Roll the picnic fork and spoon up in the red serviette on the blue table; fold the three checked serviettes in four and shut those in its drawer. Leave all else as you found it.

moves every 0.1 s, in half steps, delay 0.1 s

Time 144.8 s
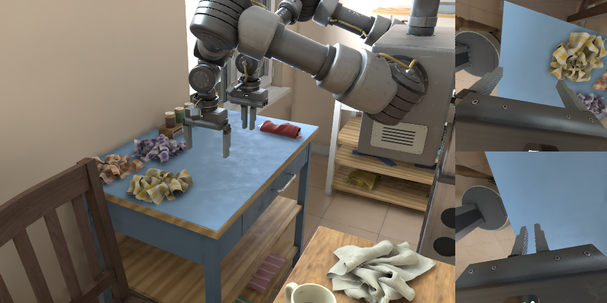C525 R516618548500600500412500548015e559524585 L484618504500600500412500548110e496520449

B500500485
B500500486
B500500487
B500500488
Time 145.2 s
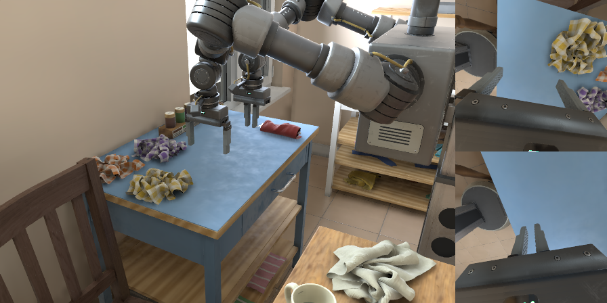C525 R518618553500600500414500552015e564524588 L484618510500600500414500551110e494520455

B500500489
B500500490
B500500492
B500500494
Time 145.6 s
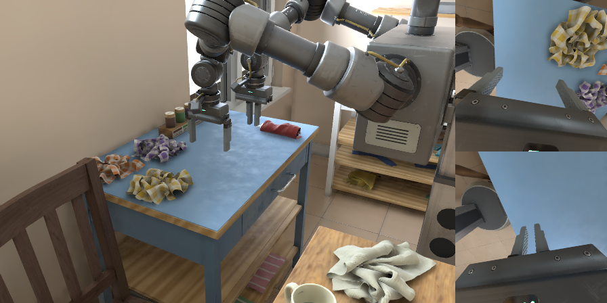C525 R520618556500600500416500555015e567524590 L485618515500600500416500554110e492520460

B500500495
B500500496
hold
hold
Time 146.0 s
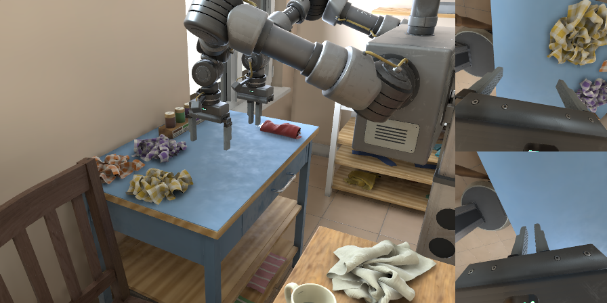C525 R521618558500600500417500556015e568524591 L485618517500600500417500556110e492520462

hold
hold
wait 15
B499500496
B498500491
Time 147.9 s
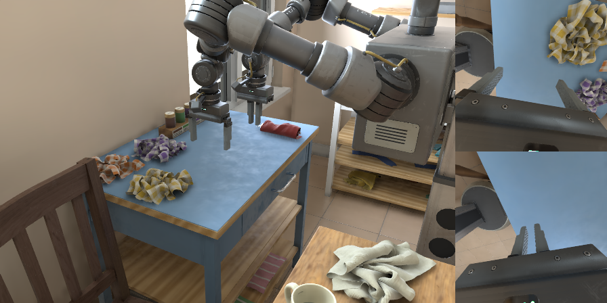C525 R521618558500600500417500556015e568524591 L485618517500600500417500556110e492520462

B497500487
B497500488
B498500492
hold
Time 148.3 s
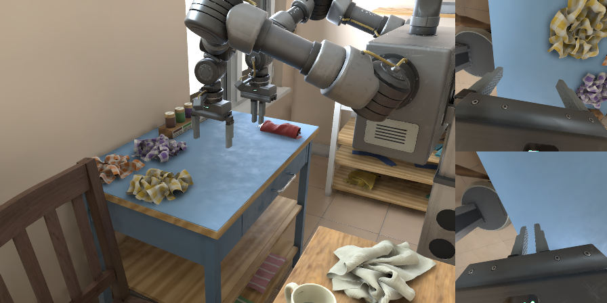C525 R524618561500600500419500559015e572524592 L487618521500600500419500558110e492520466

hold
hold
hold
hold
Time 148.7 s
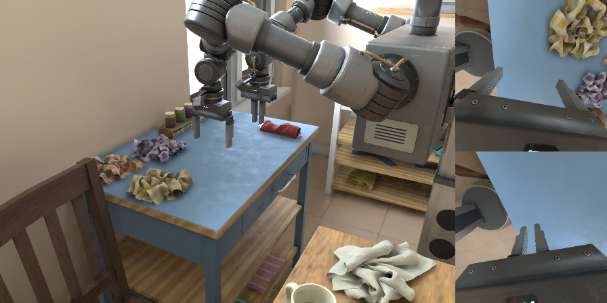C525 R524618561500600500419500559015e573524593 L487618521500600500419500559110e492520466

hold
hold
hold
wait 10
B494500500
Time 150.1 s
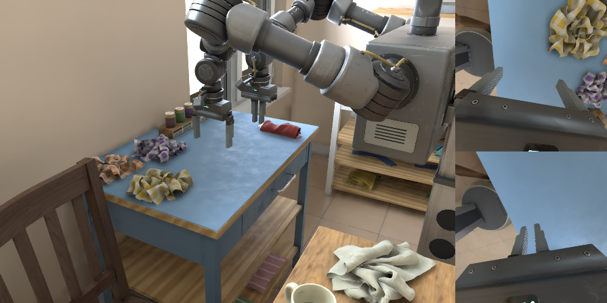C525 R524618561500600500419500559015e573524593 L487618521500600500419500558110e492520466

B481500500
B468500500
B464500500
B471500501
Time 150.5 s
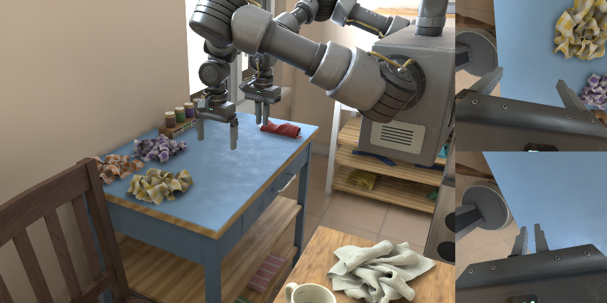C525 R529619558501600500419501559015e579524588 L492619518501600500419501558110e498520462

B486500501
hold
hold
hold
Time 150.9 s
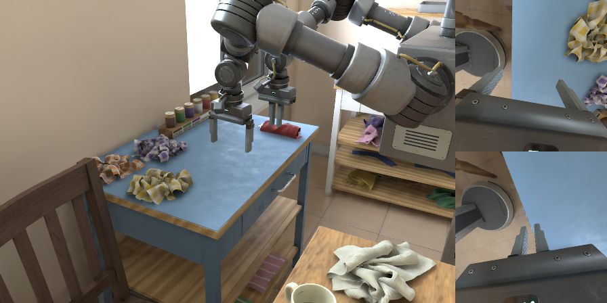C525 R537617552499600500419499559015e585524584 L500617512499600500419499558110e504520457

hold
hold
hold
hold
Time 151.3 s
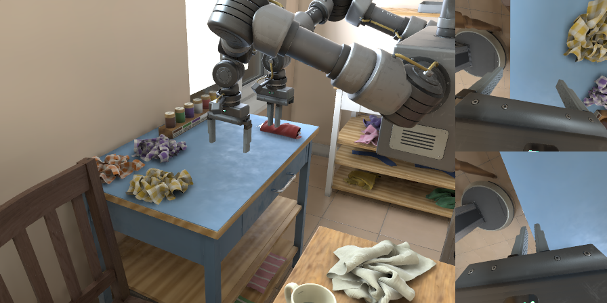C525 R537617552500600500419500559015e585524584 L500617512500600500419500558110e504520457

hold
hold
B500500499
B500500490
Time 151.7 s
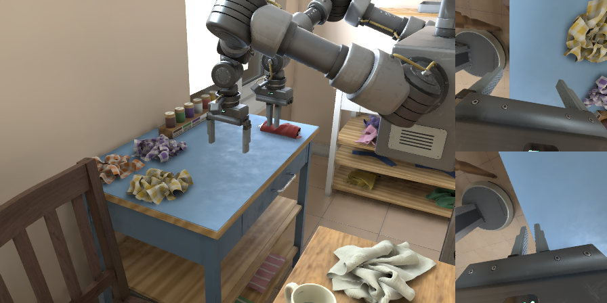C525 R536618552500600500419500559015e585524584 L499618513500600500419500558110e504520457

B500500473
R501500504 L501500504 B500500454
B500500443
R505500505 L505498505 B500500438
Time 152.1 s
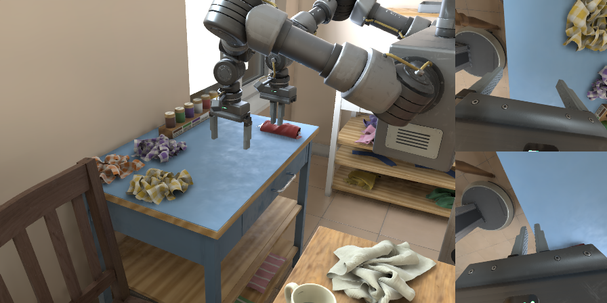C525 R541618559500600500424500564015e592524588 L501618522500600500423500564110e502520467

B500500440
B500500450
B500500466
B500500485
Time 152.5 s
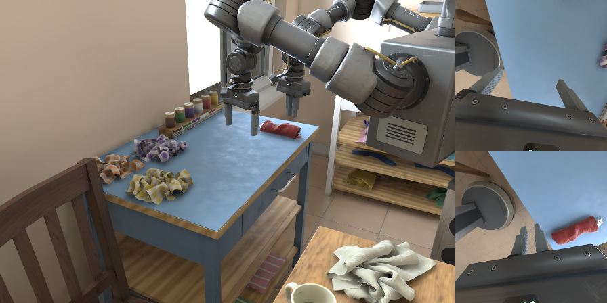C525 R556618577500600500436500577015e610524595 L510618547500600500436500576110e501520492

R497500496 L497500496
hold
hold
L500500500
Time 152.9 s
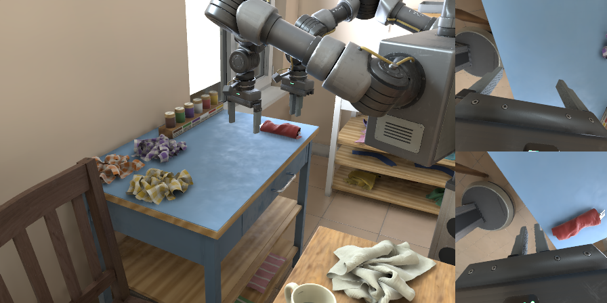C525 R558618578500600500438500578015e613524596 L512618550500600500438500578110e501520496

hold
R500498500
hold
hold
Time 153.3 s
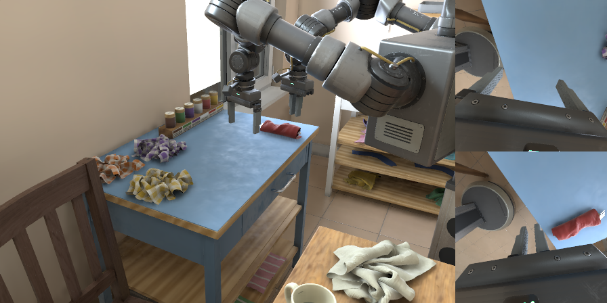C525 R558618579500600500438500578015e613524596 L511618550500600500438500578110e501520496

hold
hold
hold
hold
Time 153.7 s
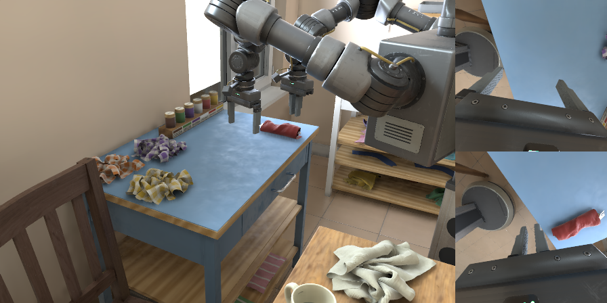C525 R558618578500600500438500578015e613524596 L511618550500600500438500578110e501520495

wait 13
B500500499
B500500496
B500500494
hold
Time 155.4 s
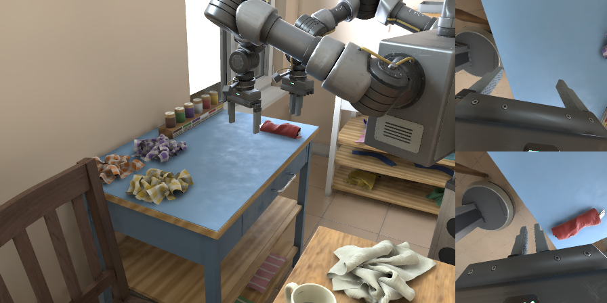C525 R558618579500600500438500579015e613524596 L512618551500600500438500578110e501520496

hold
hold
hold
hold
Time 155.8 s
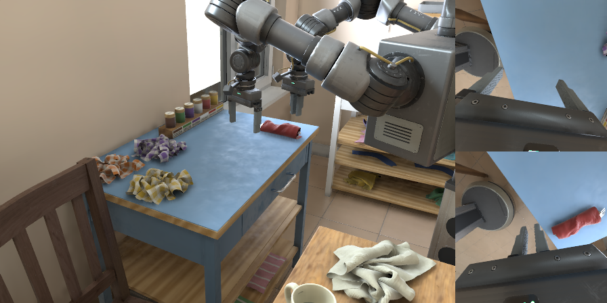C525 R559618579500600500439500579015e614524596 L512618552500600500438500579110e501520497

hold
hold
hold
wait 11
B500500502
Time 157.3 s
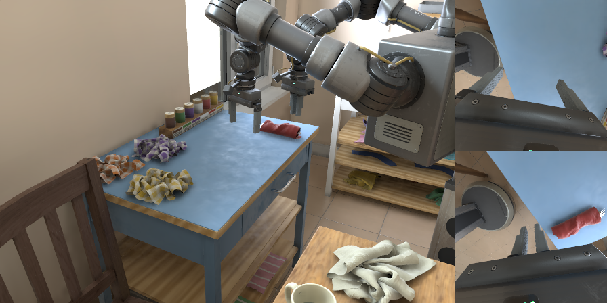C525 R559618579500600500439500579015e614524596 L512618551500600500438500579110e501520497

B500500509
B500500519
B500500529
R497500496 L497500496 B500500539
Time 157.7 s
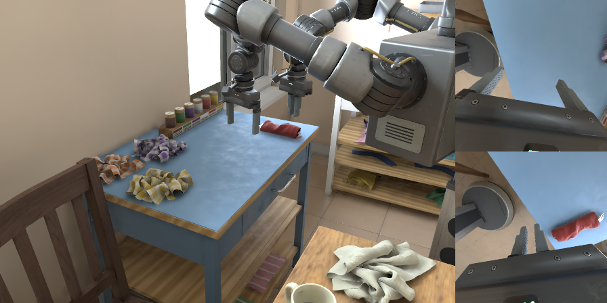C525 R556618576500600500436500577015e611524595 L510618547500600500436500576110e501520493

B500500547
B500500555
L500500498 B500500561
R500498498 B500500568
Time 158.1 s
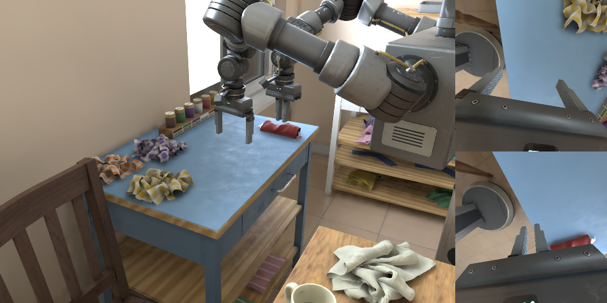C525 R543618562500600500425500566015e597524590 L502618526500600500425500566110e501520474

L502500498 B500500573
B500500577
L500498498 B500500579
B500500581
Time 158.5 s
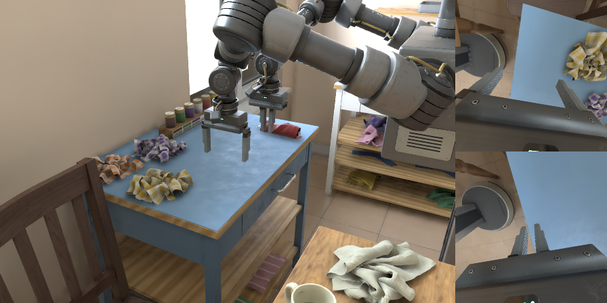C525 R528618538500600500412500548015e575524578 L497618494500600500412500548110e507521444

B500500580
B500500579
B500500577
B500500574
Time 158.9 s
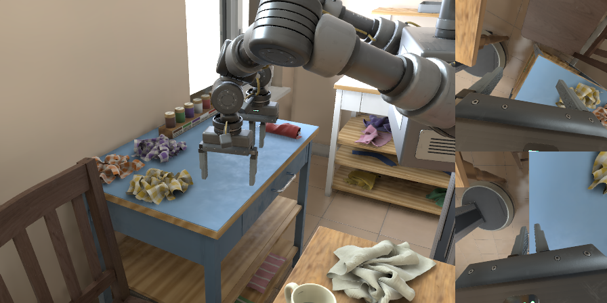C525 R519618509500600500403500525015e555524559 L499618458500600500403500525110e521520412

B500500569
B500500563
B500500556
R500500502 B500500548
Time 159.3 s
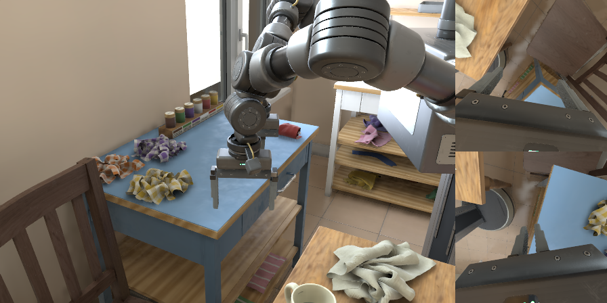C525 R517618486500600500400500507015e542524539 L506618433500600500400500507110e540520388

L501500504 B500500539
B500500530
R501500504 B500500521
B500500511
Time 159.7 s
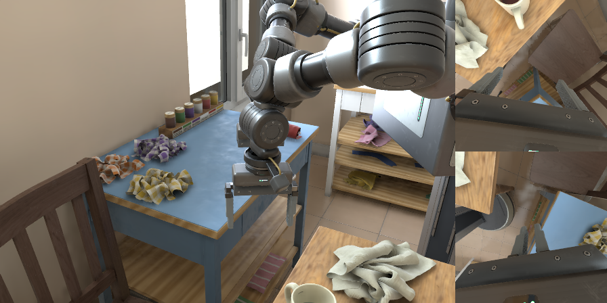C525 R518618470500600500400500494015e536524526 L515618416500600500400500494110e552521377

L498500502 B496500503
R498500502 B484500500
B468500499
B455500499
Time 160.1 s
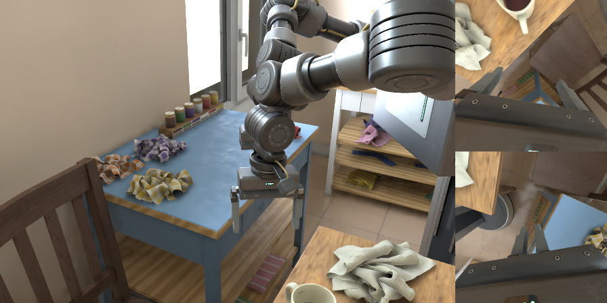C525 R521619469501600500400501493015e538524524 L519619415501600500400501492110e557521375

B448500499
B448500499
B455500499
B467500500
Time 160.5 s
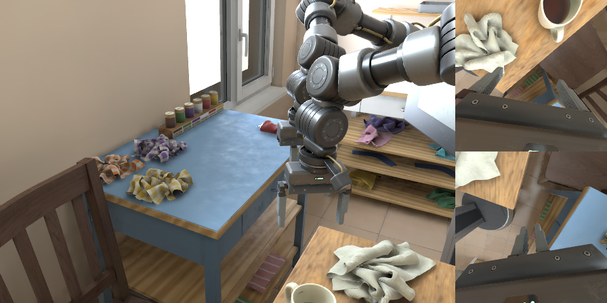C525 R545617471499600500400499493015e559524526 L542617417499600500400499493110e578521377

B483500500
B496500496
B501500485
B501500470
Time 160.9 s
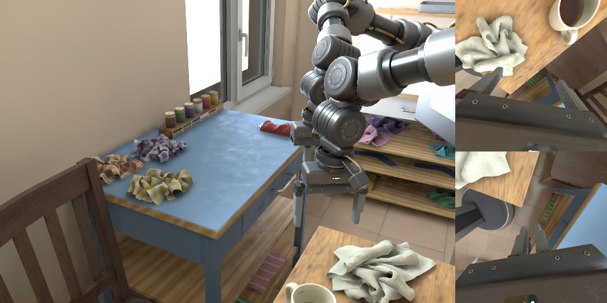C525 R551618472500600500400500494015e568524527 L548618418500600500400500493110e587521378

R501500506 L499498506 B500500457
B500500447
B500500437
L500500502 B500500431
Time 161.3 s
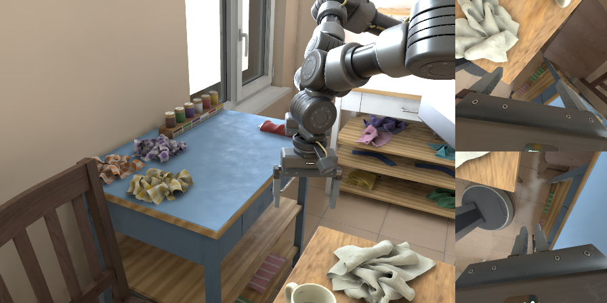C525 R550618490500600500400500508015e573524540 L539618437500600500400500507110e574521389

B500500426
R500500502 L500500502 B500500425
B500500428
B500500432
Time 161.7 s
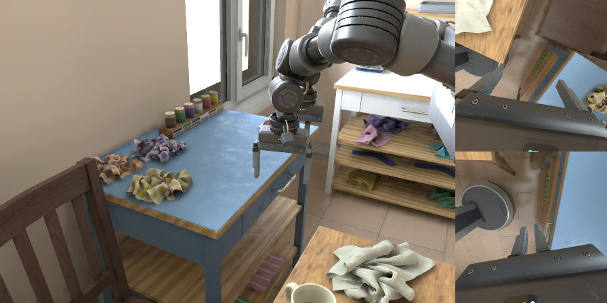C525 R553618518500600500404500530015e586524561 L530618468500600500404500529110e555521414

B500500439
B500500448
B500500459
R500498498 B500500472
